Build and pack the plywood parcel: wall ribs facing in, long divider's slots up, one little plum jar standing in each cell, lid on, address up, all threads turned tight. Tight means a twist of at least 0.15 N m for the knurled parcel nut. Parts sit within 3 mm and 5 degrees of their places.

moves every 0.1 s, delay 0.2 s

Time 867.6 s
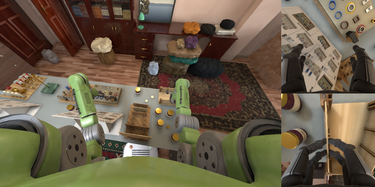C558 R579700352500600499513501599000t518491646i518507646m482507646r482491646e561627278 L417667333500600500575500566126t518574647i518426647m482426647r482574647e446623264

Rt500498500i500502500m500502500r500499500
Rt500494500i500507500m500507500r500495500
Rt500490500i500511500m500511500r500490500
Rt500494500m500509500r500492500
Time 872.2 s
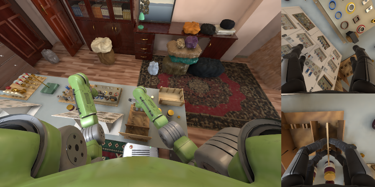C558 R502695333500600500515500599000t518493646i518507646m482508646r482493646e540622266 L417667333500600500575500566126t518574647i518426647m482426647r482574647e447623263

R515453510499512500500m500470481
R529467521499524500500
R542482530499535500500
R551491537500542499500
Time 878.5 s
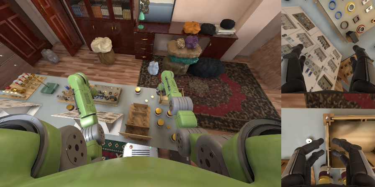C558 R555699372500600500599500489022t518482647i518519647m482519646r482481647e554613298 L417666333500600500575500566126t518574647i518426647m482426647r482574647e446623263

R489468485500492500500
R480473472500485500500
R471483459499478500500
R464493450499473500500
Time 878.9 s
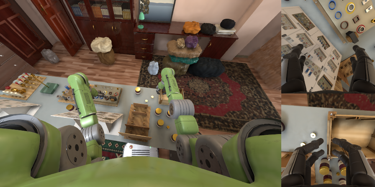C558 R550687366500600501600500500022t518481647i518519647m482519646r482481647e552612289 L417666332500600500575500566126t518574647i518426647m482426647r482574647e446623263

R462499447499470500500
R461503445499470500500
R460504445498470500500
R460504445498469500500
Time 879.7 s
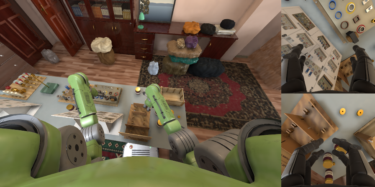C558 R521686327501600501572499570022t518481647i518519647m482519646r482481647e548615257 L417666333500600500575500566126t518574647i518426647m482426647r482574647e446623264

R461504446499470500500
R464506449498472501500
R468509455498475501500
R478514468499482501500
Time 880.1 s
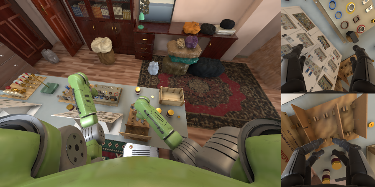C558 R505687305501600502537498593022t518481647i518519647m482519646r482481647e551615246 L417666333500600500575500566126t518574647i518426647m482426647r482574647e446623264

R487518480499489501500
R495516490
R498511496
R500506499
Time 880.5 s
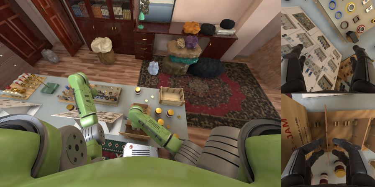C558 R496693294500600500515499599022t518481647i518519647m482519646r482481647e553616244 L417666333500600500575500566126t518574647i518426647m482426647r482574647e446623264

hold
hold
hold
hold
R501501499
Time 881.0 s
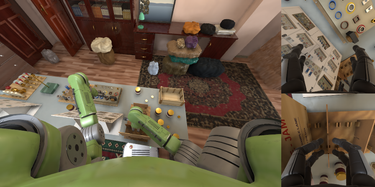C558 R496694294500600500515500599022t518481647i518519647m482519646r482481647e553617244 L417666333500600500575500566126t518574647i518426647m482426647r482574647e446623264

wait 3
R501507499t500505500i500494500m500496500r500506500
R501513499
R502516499t500505500i500494499m500496500
R501512499t500505500i500494499m500496500r500506499
R501508499t500505500i500495500m500496500r500506500
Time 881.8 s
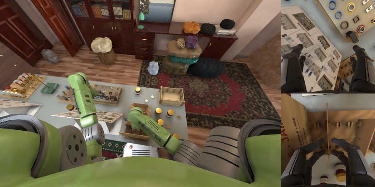C558 R496697293500600500515500599015t518485647i518515647m482516646r482485647e553618244 L417666333500600500575500566126t518574647i518426647m482426647r482574647e446623264

R500503499t500505500i500496500m500496500r500505500
Rt500505500i500496500m500496500r500505500
Rt500505500i500495500m500496500r500505500
Rt500500499i500499500m500496500
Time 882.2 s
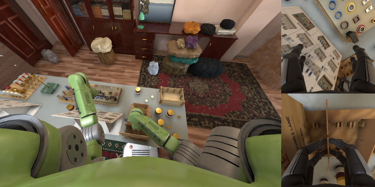C558 R496700294500600500515500599002t518491647i518509647m482511646r482491647e552619244 L417666333500600500575500566126t518574647i518426647m482426647r482574647e446623264

R501500499t500501499i500498499m500499500r500502499
R501493499t500510495i500486493m500488494r500514493
R500484499t500519491i500474485m500476487r500525485
R500469500t500523487i500466478m500469480r500533478
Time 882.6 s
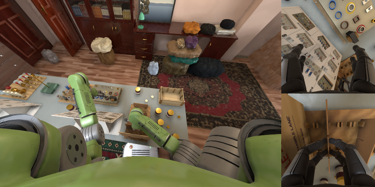C558 R497700293500600500515500599001t518492646i518509647m482509647r482493647e553619244 L417666333500600500575500566126t518574647i518426647m482426647r482574647e446623264

R501458500i500467479
R504451503r500531480
R510452508r500530480
R521464519
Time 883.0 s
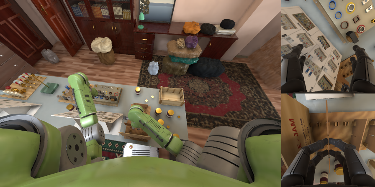C558 R497683294499600500515500599000t518495646i518507646m482508646r482495646e554614242 L417666333500600500575500566126t518574647i518426647m482426647r482574647e446623264

R533479529500499499500
R542491537
R547496541
R549499542
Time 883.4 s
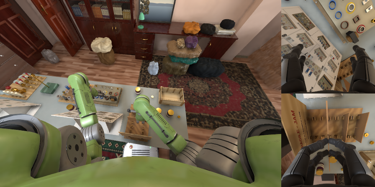C558 R509672305499600500514500599000t518495646i518507646m482508645r482495646e554615242 L417666333500600500575500566126t518574647i518426647m482426647r482574647e446623264

R550500543
R550499543
R549498543
R550499543501499499500
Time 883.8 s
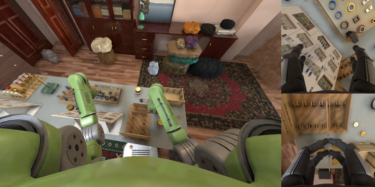C558 R528671322499600500514501599000t518495646i518507646m482508645r482495646e551616249 L417666333500600500575500566126t518574647i518426647m482426647r482574647e446623264

R550499543
R550499543
R549499543
R549499543
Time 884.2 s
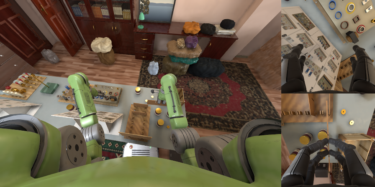C558 R548671340499600499513501599000t518495646i518507646m482508645r482495646e552616264 L417666333500600500575500566126t518574647i518426647m482426647r482574647e446623264

R549500543
R549502542501499499500
R547505540
R539509533
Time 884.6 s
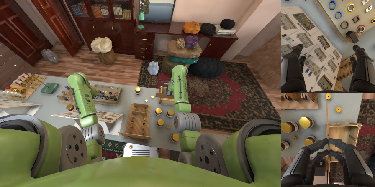C558 R568671357499600499513501599000t518495646i518507646m482508645r482495646e558613282 L417666333500600500575500566126t518574647i518426647m482426647r482574647e446623263

R529513524
R516515514
R507515505
R502511500
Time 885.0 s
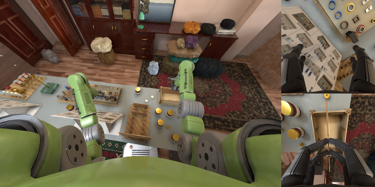C559 R580675368499600499512501599000t518495646i518507646m482508645r482495646e563612293 L417666332500600500575500566126t518574647i518426647m482426647r482574647e446623263

R500507499
hold
hold
hold
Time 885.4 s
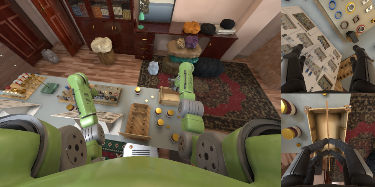C558 R581678369500600500512500599000t518495646i518507646m482508645r482495646e564613293 L417666333500600500575500566126t518574647i518426647m482426647r482574647e446623263

hold
hold
hold
hold
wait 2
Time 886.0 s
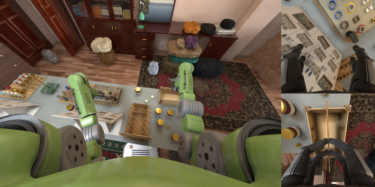C558 R581679369500600500512500599000t518495646i518507646m482508645r482495646e564613293 L417666333500600500575500566126t518574647i518426647m482426647r482574647e446623263

R499500499
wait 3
R502501498502501502500
R504501497503502503500
R503503497
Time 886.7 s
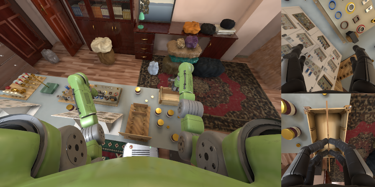C558 R580678369500600500512500599000t518495646i518507646m482508645r482495646e564613293 L417666333500600500575500566126t518574647i518426647m482426647r482574647e446623263

R501505498
R502505499
R503503500
R502503499
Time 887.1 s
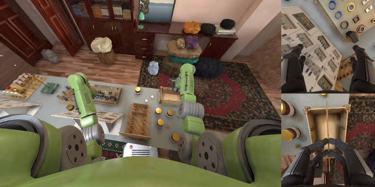C558 R581680368497600502514498599000t518495646i518507646m482508645r482495646e565614292 L417666333500600500575500566126t518574647i518426647m482426647r482574647e446623263

R500504498500500498500
R499505499
R498507499500500498500
hold
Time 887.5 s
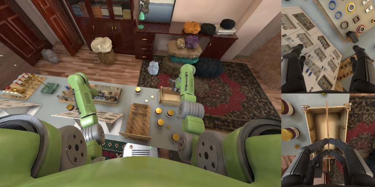C558 R582681368499600502514498599000t518495646i518507646m482508645r482495646e564615291 L417666333500600500575500566126t518574647i518426647m482426647r482574647e446623263

hold
hold
hold
R500508499
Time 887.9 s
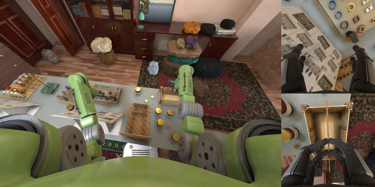C558 R581682368500600502514498599000t518495646i518507646m482508645r482495646e564615291 L417666333500600500575500566126t518574647i518426647m482426647r482574647e446623263

R499516499
R499525499
R500529500
R501530499
R500528499
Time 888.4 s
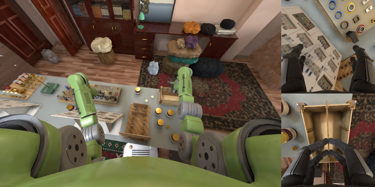C558 R581690368500600502514498599000t518495646i518507646m482508645r482495646e564618293 L417666333500600500575500566126t518574647i518426647m482426647r482574647e446623263

R500521499
R500515498
R500510497t500521488i500467479m500469481r500530482
hold
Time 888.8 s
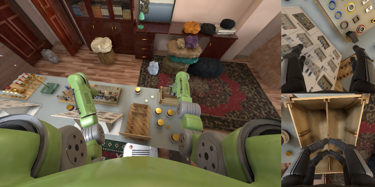C558 R581699369500600502514498599000t518495646i518507646m482508645r482495646e564620294 L417666333500600500575500566126t518574647i518426647m482426647r482574647e446623263

R500510498
hold
R500510497499500500500i500468480m500470482r500531480
hold
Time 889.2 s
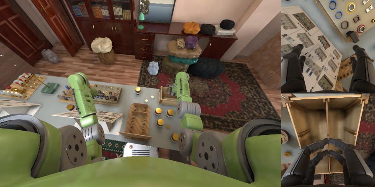C558 R582699370500600503514497599000t518495646i518507646m482508645r482495646e565620295 L417666333500600500575500566126t518574647i518426647m482426647r482574647e447623265

R500509497t500517491i500475486m500477487r500524486
R500505497t500506497i500491496m500491496r500509496
R500499497t500499500i500500501m500500501r500499500
R500492498t500498500i500501500m500501500
R499484498t500498500i500501500m500501500r500499500
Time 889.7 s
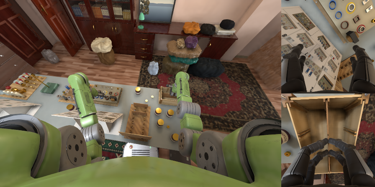C558 R582698369500600503514497599000t518494646i518508646m482509646r482495646e565620294 L417666333500600500575500566126t518574647i518426647m482426647r482574647e446623264

R492476494t500498499i500502499m500502499r500499499
R483473488t500495500i500505500m500505500r500493500
R469477481t500490500i500510499m500511500r500488500
R457485475499500500500i500508500m500509501
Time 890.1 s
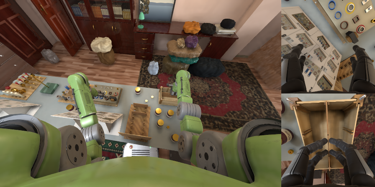C559 R580693367500600503514497599003t518491646i518510647m482511646r482493646e563619290 L417666332500600500575500566126t518574647i518426647m482426647r482574647e446623263

R449493471m500504500
R445497469
R444501468498500501500m500499500
R445502468e485503474
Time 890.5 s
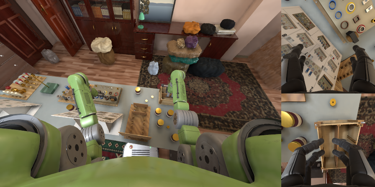C558 R562685357501600503514497599021t518482646i518519646m482520646r482481646e554620277 L417666333500600500575500566126t518574647i518426647m482426647r482574647e446623264

R445502468e487504476
R444503467
R444504467
R444504468
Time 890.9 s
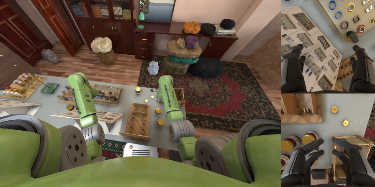C558 R539685345501600502514498599022t518482646i518519646m482519646r482481646e549622266 L417666333500600500575500566126t518574647i518426647m482426647r482574647e446623264

R444504468499501501500
R445505468
R451508471498500501500
R459512476
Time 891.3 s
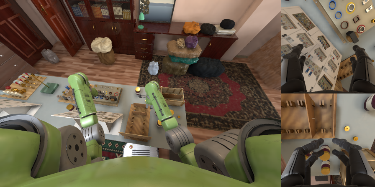C558 R519686334501600502514498599022t518482646i518519646m482519646r482481646e546621261 L417666333500600500575500566126t518574647i518426647m482426647r482574647e446623264

R472516484
R486519491
R495515496
R499510498
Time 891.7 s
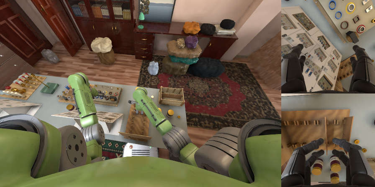C558 R502691324501600500514500599022t518482646i518519646m482519646r482481646e543622259 L417666333500600500575500566126t518574647i518426647m482426647r482574647e447623264

hold
R501502499
hold
hold
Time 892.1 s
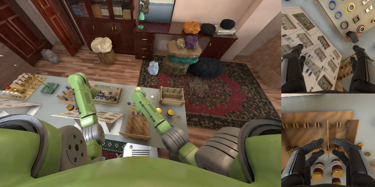C558 R501695323500600500514500599022t518482646i518519646m482519646r482481646e543623259 L417666333500600500575500566126t518574647i518426647m482426647r482574647e446623264

hold
hold
R501502499
hold
R501501499
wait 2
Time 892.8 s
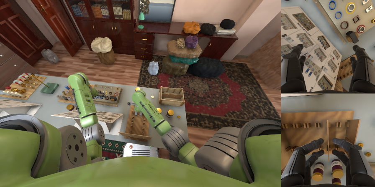C558 R501695323500600500514500599022t518482646i518519646m482519646r482481646e543623259 L417666333500600500575500566126t518574647i518426647m482426647r482574647e446623264

R501508500t500501500i500498500m500498500r500502500
R501514500t500503500i500496500m500496500r500504500
R501516499i500496500m500496500
R500512499t500503500i500496500m500496500r500504500
R501508499t500503500i500496500m500496500r500504500
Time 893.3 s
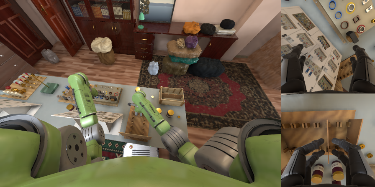C558 R501699323500600500514500599016t518484646i518516646m482516646r482484646e542624260 L417666333500600500575500566126t518574647i518426647m482426647r482574647e446623264

Rt500503500i500496500m500496500r500504500
Rt500503501i500495500m500496500r500504500
Rt500503501i500495500m500496500r500504500
Rt500504500i500495500m500495500r500504500
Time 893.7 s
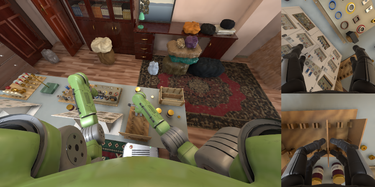C558 R501701323500600500514500599008t518487646i518511646m482511646r482488646e542625260 L417666333500600500575500566126t518574647i518426647m482426647r482574647e446623264

R500499499t500505500i500495500m500495500r500504500
R500493499t500505500i500496500m500495500r500505500
R500484499t500503499i500494498m500495498r500505498
R501469499t500511494i500481490m500482491r500518491
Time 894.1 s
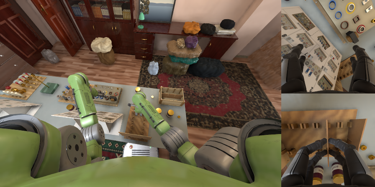C558 R501700323500600500514500599000t518491647i518508647m482508647r482491647e542624259 L417666333500600500575500566126t518574647i518426647m482426647r482574647e446623264

R502457500t500519488i500471481m500471481r500528482
R505451502500497500500t500522487i500468479m500469479r500531480e501485500
R511452506500493500500i500469480e501490503
R524463515500485500500i500470480e502494507
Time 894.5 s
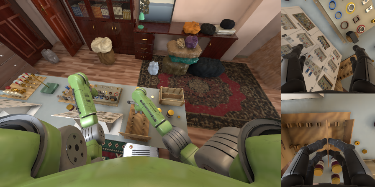C558 R501684324499600500513500599000t518493646i518506646m482506646r482493646e543619258 L417666333500600500575500566126t518574647i518426647m482426647r482574647e446623264

R537477523499477499500e503497511
R547489530499471499500e505499515
R552494533500468499500
R555497534500466499500
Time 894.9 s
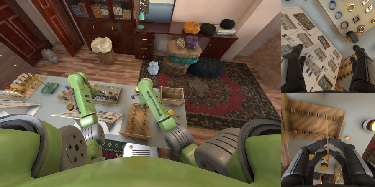C558 R514671332499600500484500599000t518493646i518506646m482506646r482493646e545618262 L417665333500600500575500566126t518574647i518426647m482426647r482574647e446622264

R555498534500465500500
R555499534501465500500
R554500534501465499500
R555501535501465499500
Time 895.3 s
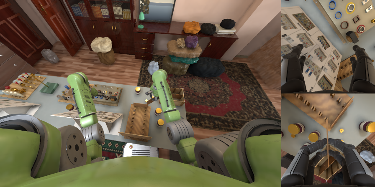C558 R534670345499600499444500583000t518493646i518506646m482506646r482493646e548618268 L417665333500600500575500566126t518574647i518426647m482426647r482574647e446622264

R555501535501466499500
R554503534501466499500
R551505532501467499500
R542509526501473499500
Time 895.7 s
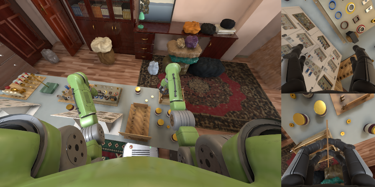C558 R559670361499600499409500541000t518493646i518506646m482506646r482493646e555618285 L417665333500600500575500566126t518574647i518426647m482426647r482574647e446622263

R531513519502480499500
R517516510502489499500
R507516504
R501512500501499500500
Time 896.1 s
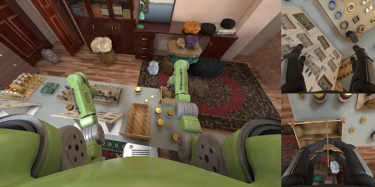C558 R572675369500600499401500513000t518493646i518506646m482506646r482493646e560618293 L417665333500600500575500566126t518574647i518426647m482426647r482574647e446622263

R500507499
hold
R500502499
hold
